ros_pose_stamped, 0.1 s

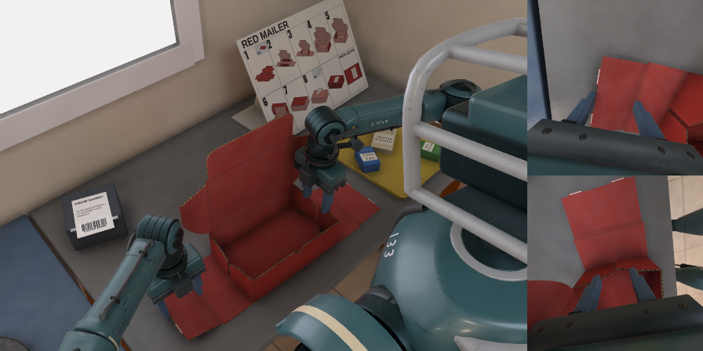R 417 -106 80, 1 -1 -100, -100 -1 -1, 49. L 413 251 32, 0 -4 -100, 2 -100 4, 65. Base. Camera -74 416 836, 57 -44 -69, -61 -79 -1
right_pose: {position: {x: 0.4169, y: -0.1063, z: 0.0797}, orientation: {x: -0.712, y: 0.702, z: -0.005, w: 0.001}}
right_gripper: {position: 0.0490}
left_pose: {position: {x: 0.4135, y: 0.2506, z: 0.0322}, orientation: {x: 1.000, y: 0.008, z: 0.000, w: 0.022}}
left_gripper: {position: 0.0653}
base: {forward: 0.0000, left: 0.0000, turn_left: 0.000}

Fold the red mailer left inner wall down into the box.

right_pose: {position: {x: 0.4194, y: -0.1068, z: 0.0621}, orientation: {x: -0.711, y: 0.703, z: -0.001, w: -0.001}}
right_gripper: {position: 0.0528}
left_pose: {position: {x: 0.4146, y: 0.2361, z: 0.0452}, orientation: {x: 0.999, y: 0.008, z: 0.001, w: 0.034}}
left_gripper: {position: 0.0563}
base: {forward: 0.0000, left: -0.0001, turn_left: 0.000}
